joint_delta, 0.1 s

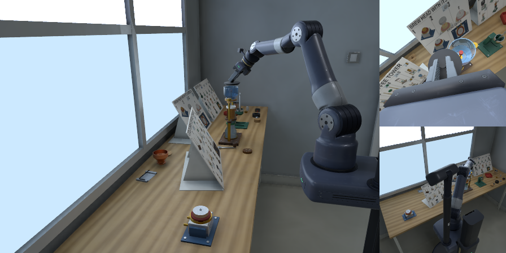R joints 53 38 58 29 48 136, 522 -487 1172, 64 -26 -72, -38 -93 0, 18. Torso joints 545. Base. Camera 293 1095 1420, 28 -91 -31, -96 -28 -4

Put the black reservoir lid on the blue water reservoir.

R504514480500507499483 B500500500
